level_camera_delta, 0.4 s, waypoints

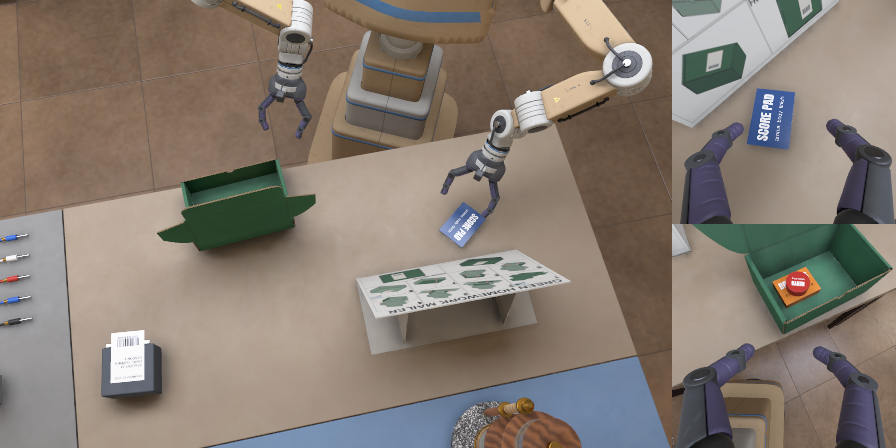R -120 1409 740, -15 82 -55, -97 0 26, 68, tips 0 -43 146, 0 42 146. L 341 1464 570, -29 83 -47, -85 0 53, 98, tips 0 58 146, 0 -56 147. Base. Camera 1545, 1 94 33, 100 -1 0

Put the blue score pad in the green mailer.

R499500500500500500501t500500500i500500500 L517524472499519502484t500487501i500516500 B500500500
